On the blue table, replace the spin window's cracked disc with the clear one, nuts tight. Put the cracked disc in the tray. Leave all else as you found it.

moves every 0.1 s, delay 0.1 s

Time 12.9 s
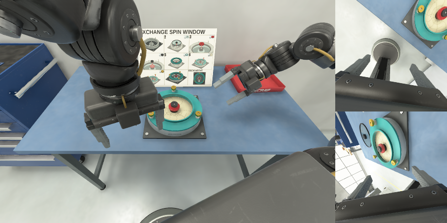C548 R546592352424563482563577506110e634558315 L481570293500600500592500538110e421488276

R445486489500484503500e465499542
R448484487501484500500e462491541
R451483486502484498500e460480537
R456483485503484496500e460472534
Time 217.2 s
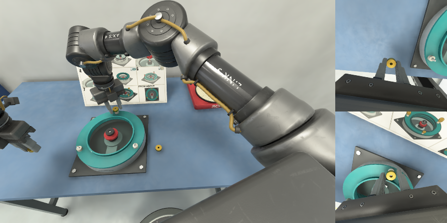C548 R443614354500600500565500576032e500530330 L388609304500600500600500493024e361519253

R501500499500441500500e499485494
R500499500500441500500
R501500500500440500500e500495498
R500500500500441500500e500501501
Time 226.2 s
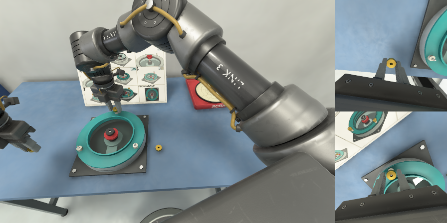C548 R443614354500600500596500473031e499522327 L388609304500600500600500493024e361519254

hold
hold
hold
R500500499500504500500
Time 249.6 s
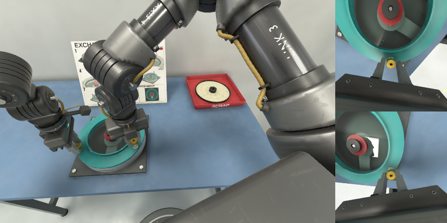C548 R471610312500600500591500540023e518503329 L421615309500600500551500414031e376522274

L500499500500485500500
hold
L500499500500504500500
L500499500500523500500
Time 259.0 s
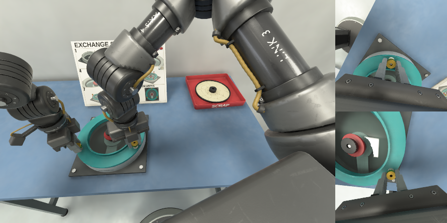C548 R471614312500600500591500540022e517505330 L421615309500600500474500597024e382512274

L500500500500560500500
L501500500500561499500e504494499
L501500500500557499500
L500500500500538500500
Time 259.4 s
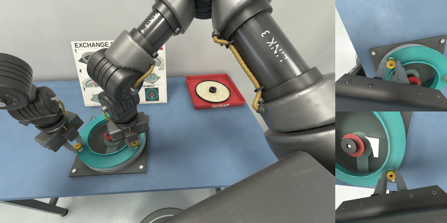C548 R471614312500600500591500540022e517506330 L421615309500600500554500584025e383510274

hold
hold
hold
R500502500500523500500 L500500500500500500512
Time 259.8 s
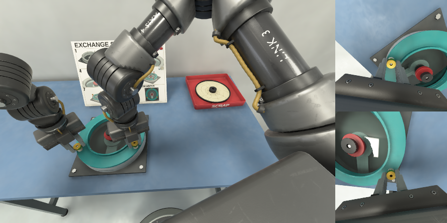C548 R471614312500600500591500540022e517506330 L421615309500600500571500570023e383509274

R500502500500546500500
R500502500500559500500e500507505
R500502500500559500500
R500502500500560500500
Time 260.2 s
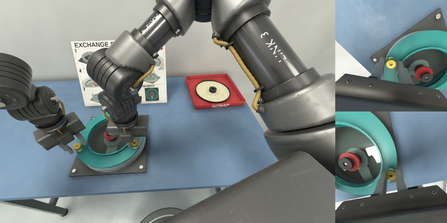C548 R470614312500600500598500481022e517508332 L421615309500600500572500570036e383509274

R500502500500561500500 L500499500500500500540
R500502500500561500500e501507504 L500492500500500500540
R500502500500561500500 L499482499500500500530
R500502500500560500500 L495469493500497500500
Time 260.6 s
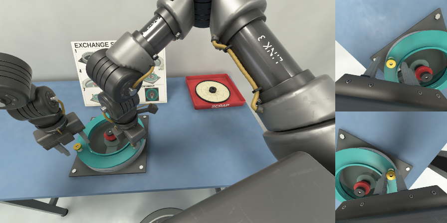C548 R470614312500600500552500414022e518511334 L421613309500600500572500570071e383507272

R500502500500560500500 L491459486500494500500
R500502500500560500500e501508505 L487456479500492500500
R500502500500561500500 L484458475500490500500
R500502500500561500500 L485465476500489500500e490477462
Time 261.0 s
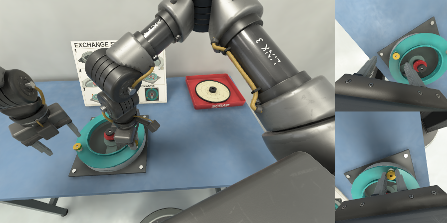C548 R470614312500600500471500404022e518514336 L417597303500600500565500576080e379497259

R500502500500561500500 L487473480499489500500
R500502501500561500500e501507504 L491482485499490500500
R500502501500561500500 L493488490499492500500
R500502501500560500500 L496494495
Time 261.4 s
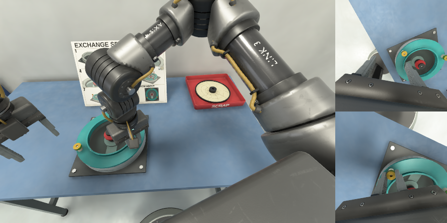C548 R470614312500600500409500458022e519517338 L412587295500600500553499585080e376492248

R500502501500560500500 L499498499
R500502501500560500500e500507503
R500502500500560500500 L500501500500499500500
R500502500500561500500
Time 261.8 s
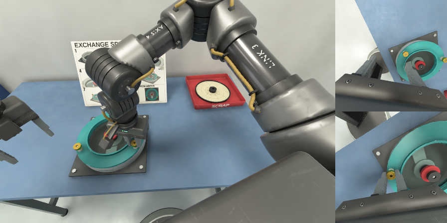C548 R470614312500600500408500538022e519520339 L411586294500600500552500586080e376492248

R500502500500561500500 L500500500500500500500
R500502500500560500500e501507503
R500502500500561500500
R500502500500561500500e500497499
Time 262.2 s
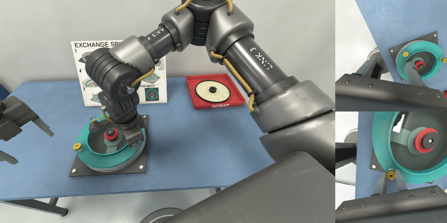C548 R471614312500600500467500594022e520522340 L411586294500600500551500586080e376491248

R500502500500557500510e499494498
R500502500500537500509
hold
hold
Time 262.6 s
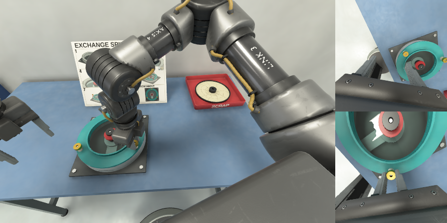C548 R471615312500600500530500595030e519522340 L411586294500600500551500586080e376492248

R500500500500496500500 L500500500
R500499500500477500500
R500499500500456500500
R500500500500443500500e499492496
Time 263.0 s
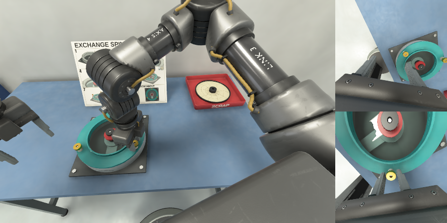C548 R471615312500600500511500599031e519521340 L411586294500600500551500586080e376492248

R500500500500441500500
R500499500500441500500
R500499500500441500500e499492496
R500500500500439500500
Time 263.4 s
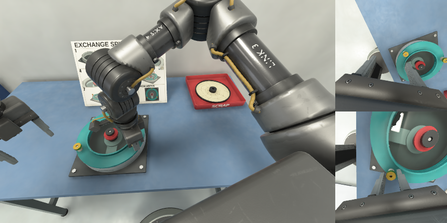C548 R471614312501600500434501575031e519518338 L411586294500600500551500586080e376491248

R501500500500440500500
R500500500500440500500e499492496
R500499500500441501500
R500499500500440500500
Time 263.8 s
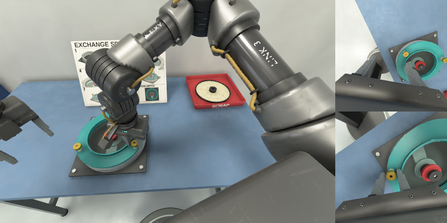C548 R471614312501600500400501501031e518514336 L411586294500600500551500586080e376491248

R501500500500441500500e498492495
R500500500500441500500
R500500500500441500500
R500500499500440500500e499492495
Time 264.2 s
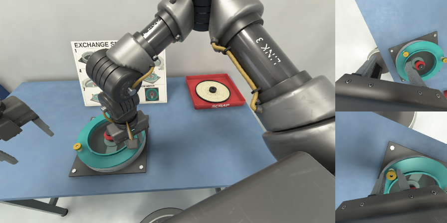C548 R471614312500600500432501426031e518512334 L411586294500600500551500586080e376492248

R501500500500441500500
R500499500499440500500
R500500500499441500500e499492495
R500500500500439500500
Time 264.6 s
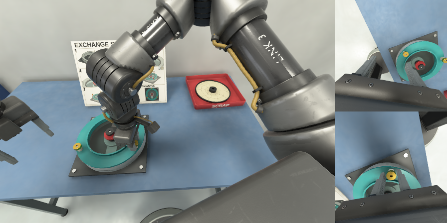C548 R471614312500600500509500400031e517508333 L411586294500600500551500586080e376491248

R500499500500440500500
R500499499500440500500
R500500500500440501500e499493495
R501500500500440500500
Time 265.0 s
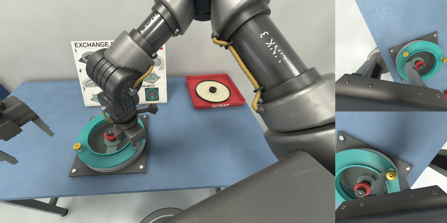C548 R471614312500600500580500440031e516506330 L411586294500600500551500586080e376491248

R500500500500444500500
R500500500500463500500
hold
hold
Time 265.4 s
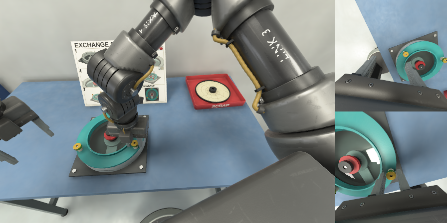C548 R471614312500600500600500500031e516504329 L411586294500600500551500586080e376492248

R500499500500500500469
hold
hold
hold
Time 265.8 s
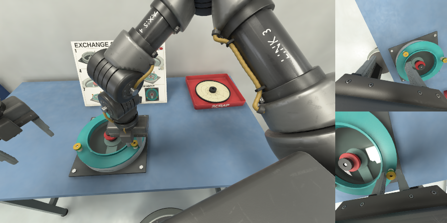C548 R471614312500600500600500501024e516504329 L411586294500600500551500586080e376492248

hold
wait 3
R500500500500524500500e500501501
R500500500500547500500
R500500500500558500500
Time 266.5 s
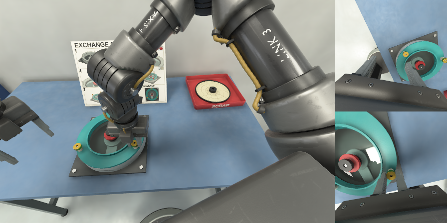C548 R471614312500600500598500480024e516505329 L411586294500600500551500586080e376492248

R500500500500559500500e502507506
R500500500500560500500
R500500500500560500500
R500500500500561500500e502507505
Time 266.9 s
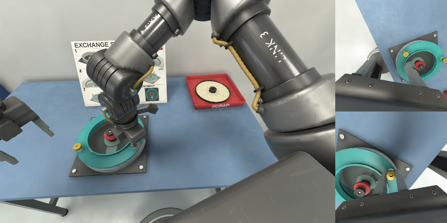C548 R471614312500600500552500414024e517508332 L411586294500600500551500586080e376492248

R500500500500560500500
R500500500500559500500
R500500500500559500500e502506505
R500500500500559500500
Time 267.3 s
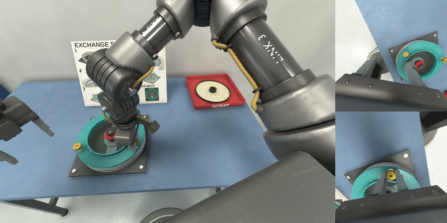C548 R471614312500600500471500404024e518511334 L411586294500600500551500586080e376491248

R500500500500560500500
R500500500500560500500e502507504
R500500500500559500500
R500500500500560500500
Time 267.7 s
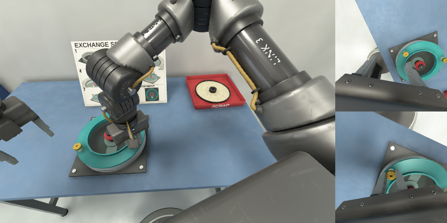C548 R471614312500600500409500458024e518513336 L411586294500600500551500586080e376492248

R500500500500561500500e501507504
R500500500500560500500
R500500500500559500500
R500500500500560500500e501507504
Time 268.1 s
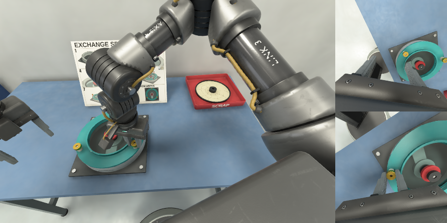C548 R471614312500600500408500540024e519517338 L411586294500600500551500586080e376491248

R500500500500560500500
R500500500500560500500
R500500500500560500500e501507503
R500500500500559500500
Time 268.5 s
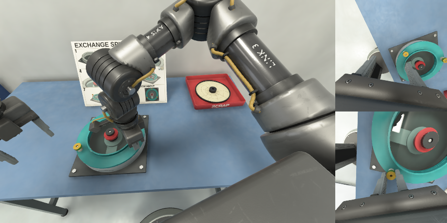C548 R471614312500600500468500595024e519520339 L411586294500600500551500586080e376492248

R500500500500555500510
R500500500500537500508
hold
hold
